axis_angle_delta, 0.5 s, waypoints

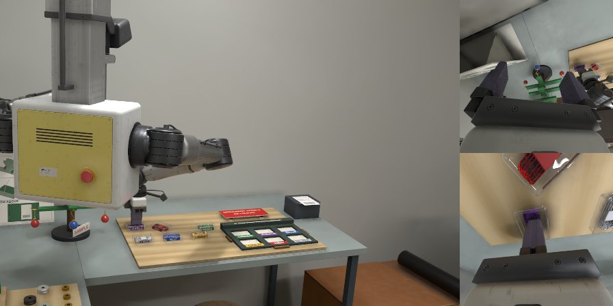R 439 -31 803, 0 0 -100, -86 -50 0, 0. L 585 271 1085, 0 0 -100, 0 -100 0, 94. Base. Camera -1317 -595 1493, 97 12 -22, 14 -99 7

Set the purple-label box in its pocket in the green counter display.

right position: 0.4 0.2 2.5; rotation: -0.93 -0.09 -0.36 0.2; gripper: 3.9
left position: 0.0 0.1 0.1
base: 0.0 0.0 0.0
